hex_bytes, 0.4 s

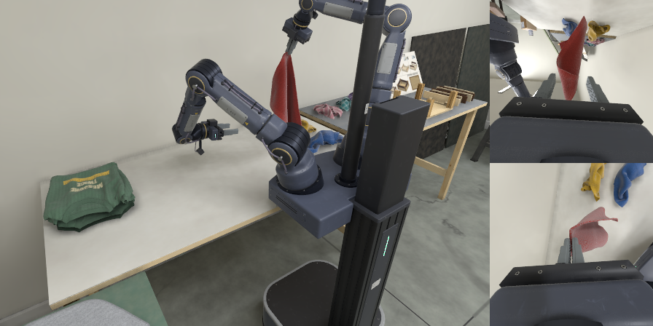R 184 253 1390, -25 88 40, 74 45 -51, 3. L -73 536 1223, 83 17 53, -54 -1 84, 61. Base. Camera 1589, -1 50 87, 100 3 0

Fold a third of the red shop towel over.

81F8018187DE7F8B87FFF80080080080080080071F800800800
